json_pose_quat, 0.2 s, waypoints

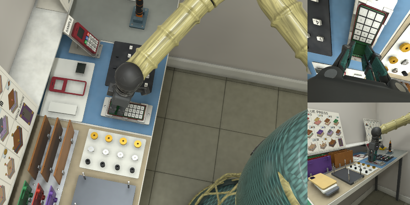R 642 145 836, 14 10 -98, -57 82 0, 30. Base. Camera 158 548 2245, 26 -32 -91, -70 -71 5
{"arm": {"position": [0.642, 0.145, 0.836], "rotation": [0.083, -0.298, 0.951, 0.027], "gripper": 0.030}, "base": [0.000, 0.000, 0.000]}

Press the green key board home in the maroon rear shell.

{"arm": {"position": [0.642, 0.145, 0.829], "rotation": [0.083, -0.298, 0.951, 0.028]}}
